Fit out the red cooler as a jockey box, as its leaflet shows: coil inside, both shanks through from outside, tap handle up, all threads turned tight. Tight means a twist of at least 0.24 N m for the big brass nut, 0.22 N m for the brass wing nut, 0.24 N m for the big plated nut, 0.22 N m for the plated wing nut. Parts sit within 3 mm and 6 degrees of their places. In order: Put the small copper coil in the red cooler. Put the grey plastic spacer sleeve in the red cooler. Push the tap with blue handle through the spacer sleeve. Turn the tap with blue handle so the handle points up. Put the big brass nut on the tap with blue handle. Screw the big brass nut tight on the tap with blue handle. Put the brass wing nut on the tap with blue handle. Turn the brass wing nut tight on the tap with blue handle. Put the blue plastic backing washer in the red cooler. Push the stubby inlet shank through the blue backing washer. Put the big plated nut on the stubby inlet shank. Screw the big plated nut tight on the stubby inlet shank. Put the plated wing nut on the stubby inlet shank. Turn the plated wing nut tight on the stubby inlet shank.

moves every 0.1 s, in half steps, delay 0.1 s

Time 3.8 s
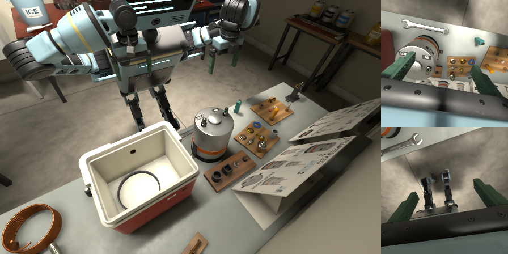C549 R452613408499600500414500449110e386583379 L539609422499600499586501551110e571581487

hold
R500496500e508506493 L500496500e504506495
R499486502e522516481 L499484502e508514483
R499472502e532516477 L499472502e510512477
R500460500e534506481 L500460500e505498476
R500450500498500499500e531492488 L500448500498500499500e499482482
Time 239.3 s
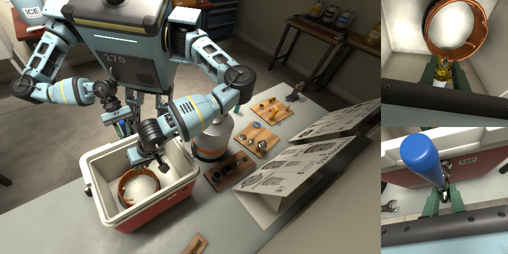C549 R444662365537573443417498444021e348630400 L464660335470595503419476446030e545591372

L497500500492502514500
L497500500494500508500
hold
hold
L500500500505500494530
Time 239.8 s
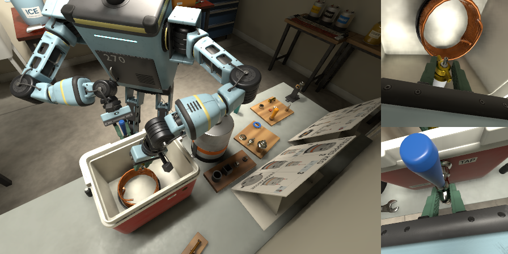C549 R444662365537574443417498444021e348629400 L463660335462593498421467448030e549592375

L500500500511498486500
L500500500510498487500
R500500500500500500529 L502496501
L505474504e503482502
R499498502 L508452506e512472507
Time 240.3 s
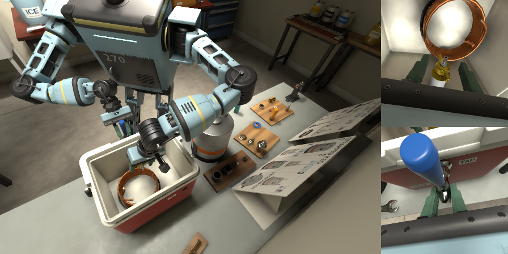C549 R444662365537574443417498444031e348629400 L463659335469595503419476446060e545591372

R493488510 L507440508e516472509
R486474522e487486498 L506438509e513476510
R479454532e480476497 L502422504e508468509
R469442534e475472496 L502414501e504464505
R459424514e468460493 L500412500e500466503
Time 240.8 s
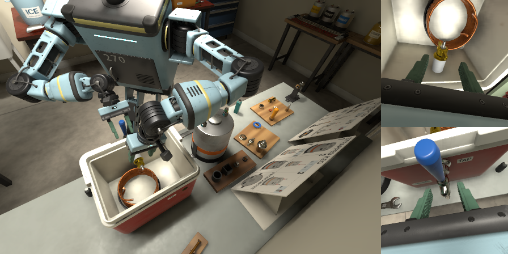C549 R442656369537573443417498444050e346627400 L465643336469595502420475446060e548583374

R456408489e463444492 L500408500e498464503
R450404473e458434496 L500408500e495462504
R445404466e453434500 L500416500e493466502
R441406468e452436507 L498448499
R438406473e449438514
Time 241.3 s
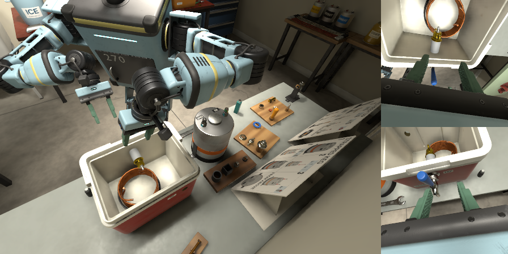C549 R429633367537573443417498444050e335612399 L465619337469595503419475446060e547574375

R435406487 L500498500
R432410501
R434414525
R435420547
R439426565
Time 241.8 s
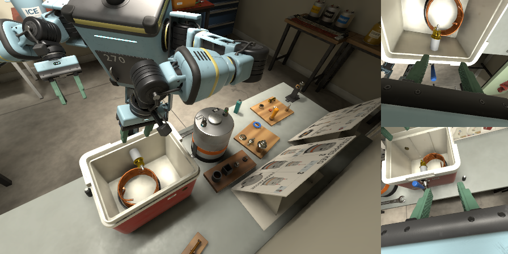C549 R411608366537573443417498444050e321597405 L465616337469595503419476446060e547573375

R446434569
R457450560502500501500
R469464544
R484482521
R495496506
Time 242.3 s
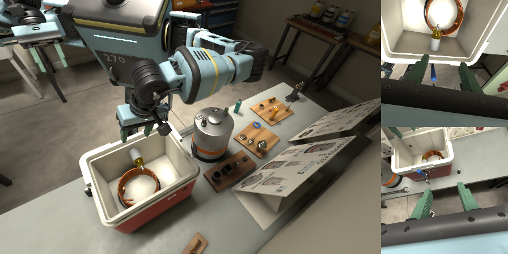C549 R398591381537573443417498444050e310587416 L465616337469595503419476446060e547573375

hold
hold
hold
B499503505
B497508514
B495514524
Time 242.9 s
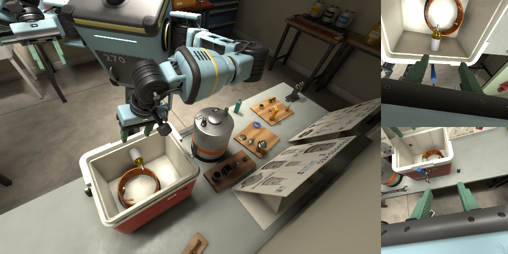C549 R398591382537574443418498443050e310586417 L466616337469595503420476446060e548573376

R507498500 B493520533
B492525541
B490528548
B489531553
B488534557
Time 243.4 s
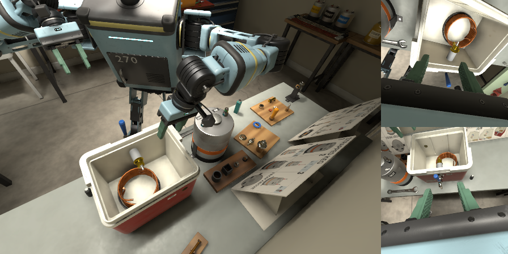C549 R421591379544574449426498433050e330586402 L494616343469595499427476436060e570573393

B487535559
B487535559
B487534558
B488532555
B489529550
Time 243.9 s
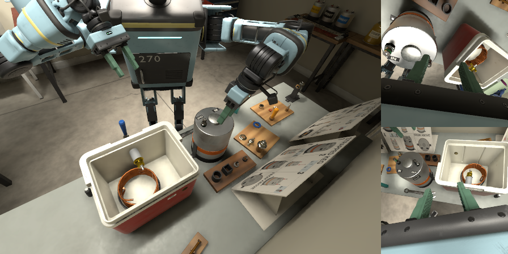C549 R461591381554574460442498418050e366586383 L540616362470595492443476421060e603573427

B491525544
B493521537
B495516528
B496511518
B498505508
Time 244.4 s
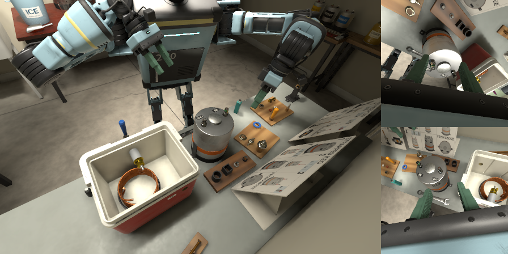C549 R487591388560574468456498410050e394586375 L568616382472595487456475414060e621573455

hold
hold
hold
hold
hold
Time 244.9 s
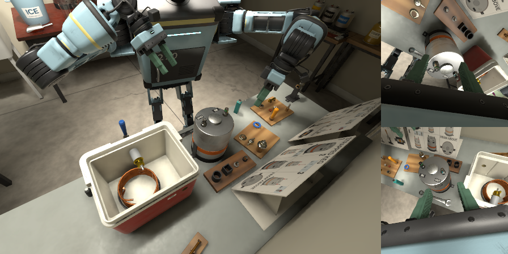C549 R489591388560574469457498410050e396586375 L570616383472595487457476413060e622573458

hold
hold
R504502495512510497508 L512518514501506496506
R507504490526522492500 L526540532500512493500
R514508485541534488500 L542566551503518490500
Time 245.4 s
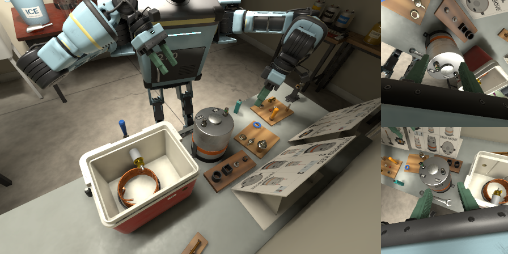C549 R489591388560574470454501411051e396587375 L571618384473596488456476414063e622573459

R517510480554542485500 L553580562502522487500
R518510479558546483500 L557588568504524485500e522530557
R518510479559548484500 L557588570505526484500e520526560
R518510479558548486500 L557588570505526484500e517530558
R517510478558548489500 L556590569504526485500e514530558
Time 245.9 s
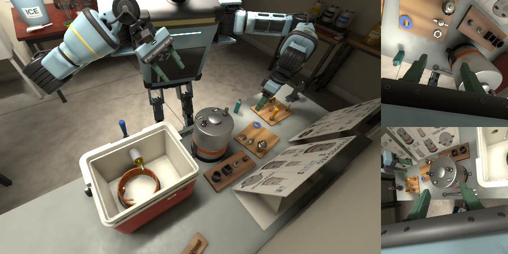C549 R494593383561577483429545446058e398591374 L585639401483598495437485424066e628582473

R518510479559548492500 L557588568502524484500e510528557
R518506479559550492500 L555586566502524484500e506524555
R517508478559550494500 L550594560504522485500
R517510478560548497500 L541598548504518488500
R518510479561548498500 L524586528502510494500
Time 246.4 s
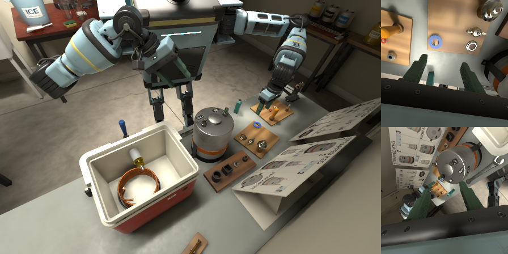C549 R498596377563577498423563513058e400596374 L600663418497600499420497440066e631589487

R518510479560548500500 L510566510
R517508478560546503500 L502534501498500499500
R517506478561546505500 L498510499
R517508478560546507500
R518508479558544506500
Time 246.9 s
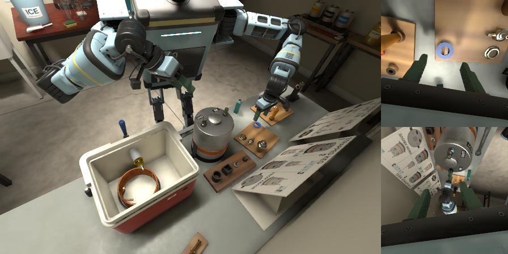C549 R503598372565575512440540570058e404599373 L603678422500600500417500444066e631593488

R515506484548536506500
R510504487534526505500
R505500494518514503500
hold
hold
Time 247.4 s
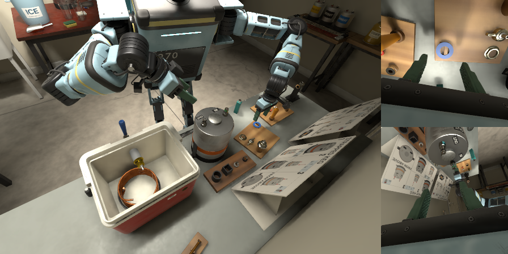C549 R506600367567571523467500595058e407600372 L603678422500600500417500444066e631593488

R500500500498500499500
hold
L500502500500500500493
L504512495
L506524492
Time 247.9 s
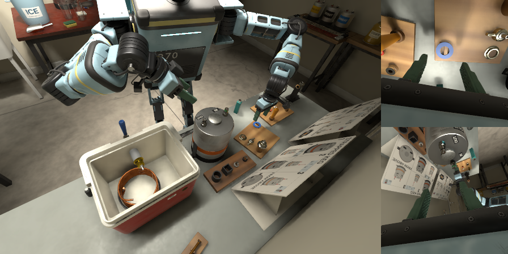C549 R506600367567571523468500595058e407600372 L603678422500600500417500444066e631593488

L505530494
L503532500
L500534500
L500534500
L502534501e498506483
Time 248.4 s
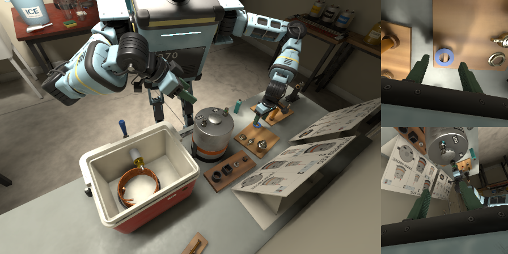C549 R506600367567571523468500595058e407600372 L604686421500600500417500444059e630596484

L502532501
L500518500
hold
hold
L500500500501500498460
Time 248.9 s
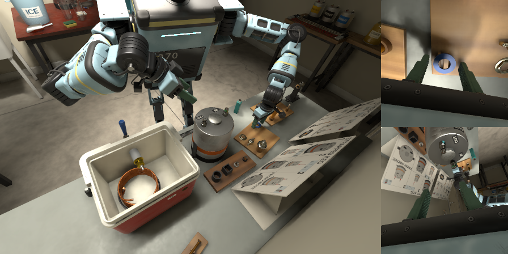C549 R506600367567571523468500595058e407600372 L604692421500600500417500444059e630597482

L500500500501500498460
L500500500500502500460
L500500500499502502460
L500500500500500500490
L500500500500498500490
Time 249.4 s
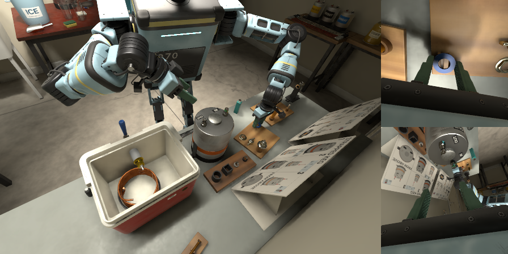C549 R506600367567571523468500595058e407600372 L604692421500600500417500445042e630598482

L500500500500500500490
L500500500
hold
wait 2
L500488500
L500472500
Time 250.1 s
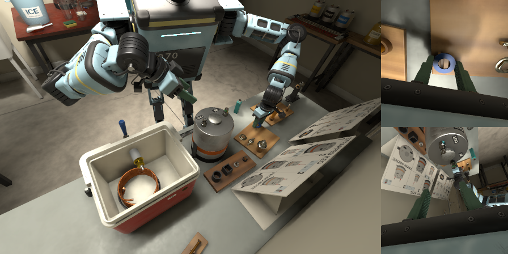C549 R506600367567571523468500595058e407600372 L604692421500600500417500444042e630598482

L498452499
L495434496502500501500
L487410490500502503500
L477394488499504504500
L474384485498504506500
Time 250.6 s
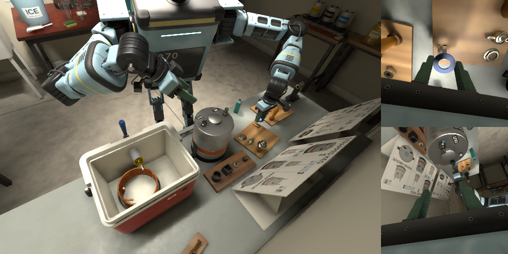C549 R506600367567571523468500595058e407600372 L603677420500600500417500445042e631593486

L474384485500504507500e500464503
L469386482500504507500
L462388477498504506500
L447398470498506506500
R500500500 L433408463497506508500
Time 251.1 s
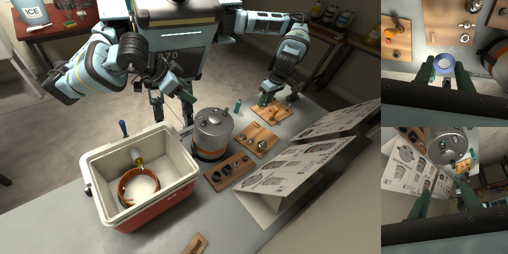C549 R506600367567571523468500595058e407600372 L595646415494600498415494448042e631585486

L419428452496506509500e486464432
L408446446496508509500e478464419
L400462443496508509500e471470411
L395474439494508511500e465478409
Re497496500 L394480441496508509500e460484410
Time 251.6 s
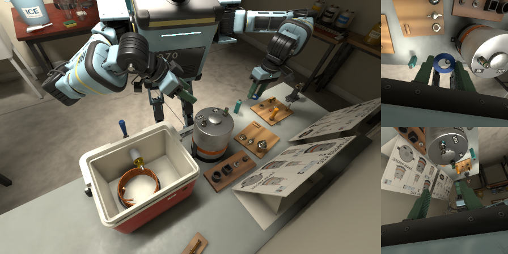C549 R506600367567571523468500595058e407600372 L572627403486599495412486454042e626576467

L394480441496506509500e455482414
L394480438493506510500e448486416
L395484439493508510500e444490421
L395480439493508510500e437490423
L394482441496506509500e434492428
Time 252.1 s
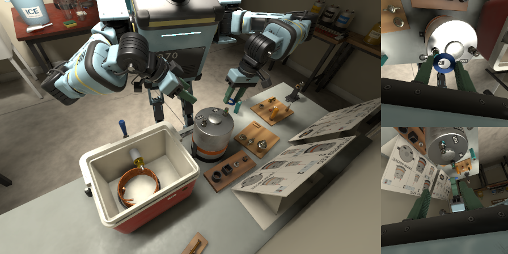C549 R506600367567571523468500595058e406600372 L543622387478597492411476462042e612571443

L394482441496506509500e429494432
L399480442493508510500e427498438
L416486452494506508500e439502452
L442488467496504505500e454500468
L470494483498502503500e476500485
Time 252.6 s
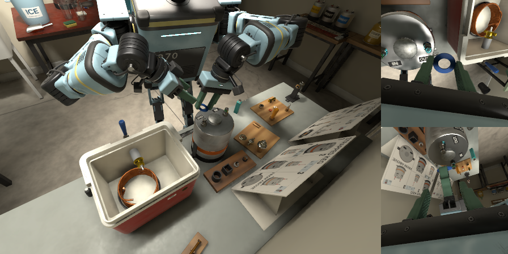C549 R506600367567571523468500595058e406600372 L516617372469595490411468469042e593570425

L492496494
hold
hold
L500500500
hold
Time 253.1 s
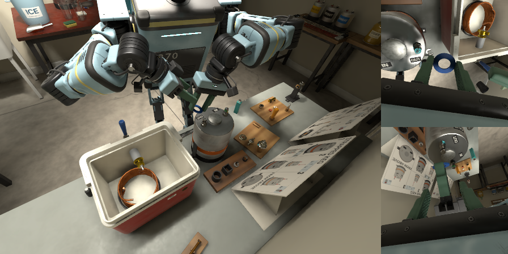C549 R506600367567571523468500595058e406600372 L513616369468594489411466470042e590570423

R502508501
R504524501
R510544500
R516560502
R522560507
R526548509
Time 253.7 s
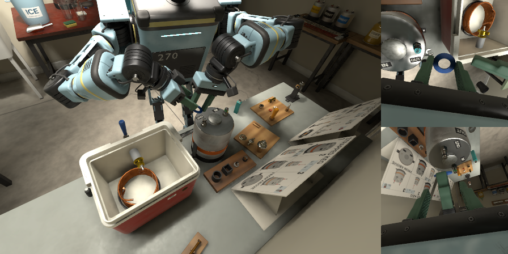C549 R508608368567571523468500595058e406605373 L512616369468594489411466470042e590570423

R524532508
R521522506
R513512502
hold
hold
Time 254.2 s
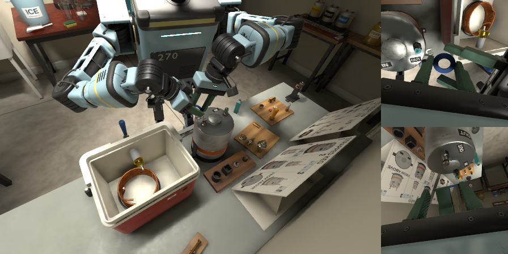C549 R514617369567571523468500595058e409609373 L513616369468594489411466470042e590570423

R500500500500500500460
R500500500500500500460
R500500500500500500460
R500500500500500500460
R500500500500500500490
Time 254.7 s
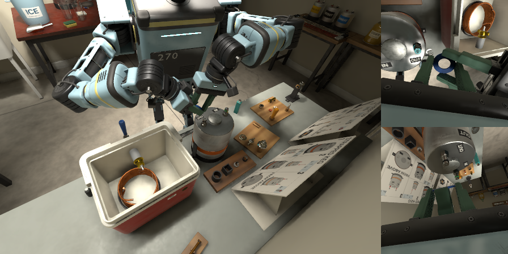C549 R514617370567571523467500595042e410609373 L513616369468594489411466470042e590570423

R500500500500500500490
R501500498500500500490
hold
hold
R500500500
hold
hold
hold
L500500500500500500516
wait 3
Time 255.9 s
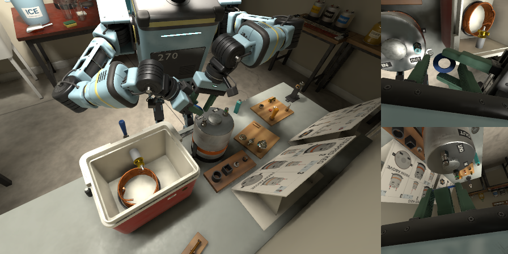C549 R514617369567571523467500595042e410609373 L513616369468594489411466470056e590570423

L504490501
L509474502
L516452505
L523434510
R500482500 L542444517494500495497e526466529
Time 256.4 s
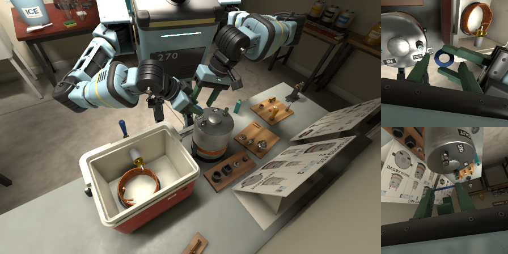C549 R514617369567571523467500595042e410609373 L515609370468594489411466469058e591568425

R500450500 L571478525483498490500e556474552
R502426501 L590518533475498484500
R502418501 L598548536472498481500
R500440500 L598562536470496480500
R500470500 L600566537468496479500e573528582
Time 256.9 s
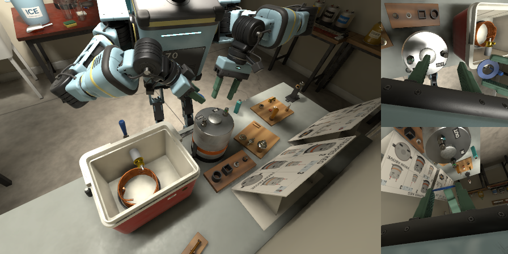C549 R514601369567571523468500595042e412602371 L536610378480593470408472474055e606565438

L600564533468498479500e569530589
L603562522467498480500
L605562513467496480500
L607562507468496479500
R498500499 L610558503468496479500
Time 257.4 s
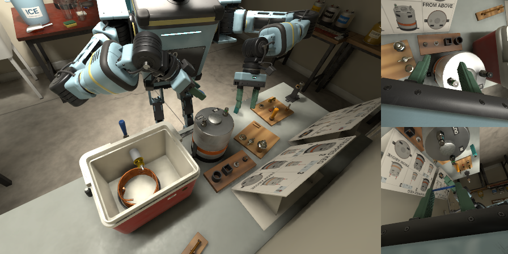C549 R514600369567571523467500595042e413600371 L564628384499581442404482478055e624576462

L610556503470496480500
L602562507472498481500
L589574514472498481500
L567588527473496482500
L539596544476496485500
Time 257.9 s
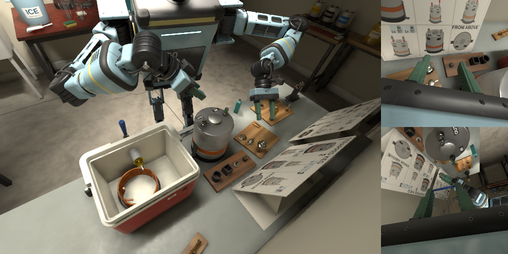C549 R514600369567571523467500595042e413600371 L591646386514562422403494478055e631590485

R500500500 L518600549480498487500
L508600539481498488500e496544502
L506584512487500490500
L508554476494500495500
L509526464
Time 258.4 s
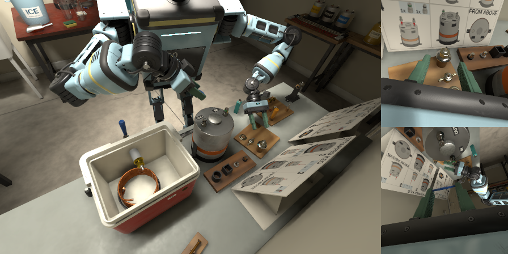C549 R514600370567571523467500595042e413600370 L596669395520548415403500477055e630603490

L506510479
hold
hold
L500498500
hold
L501502496500500500491
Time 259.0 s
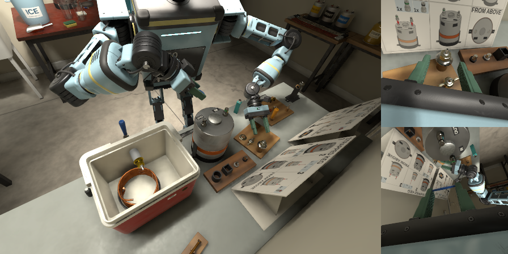C549 R514599370567571523467500595042e413600370 L597672390521547414403500477055e629605486

L504512475
L506522455500498500500
L507524450
L507520460
L504510478
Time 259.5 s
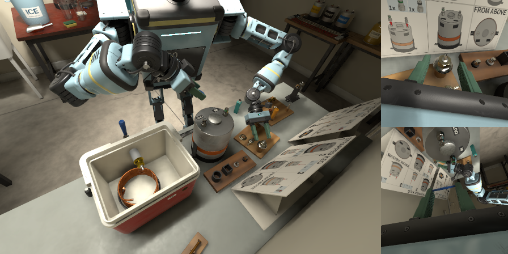C549 R514600369567571523467500595042e413600370 L598676383521547414403500476055e628608479

hold
L500500500
L500500500501500498460
L500500500501500498460
L500500500500500500468
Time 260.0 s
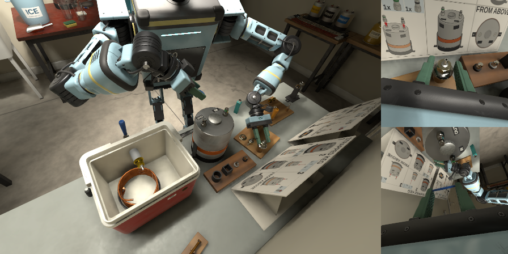C549 R514600369567571523467500595042e413600370 L599678380522547415403500475032e627609476

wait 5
L502502501
hold
hold
L500488500
L500470500
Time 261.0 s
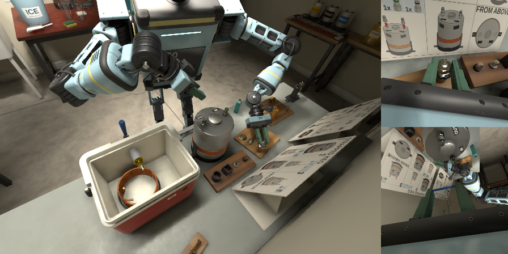C549 R514600369567571523467500595042e413600370 L599678380522547415403500476025e627609476

L501448498e508470509
L500434500
L500420500
L500410500
L500394497
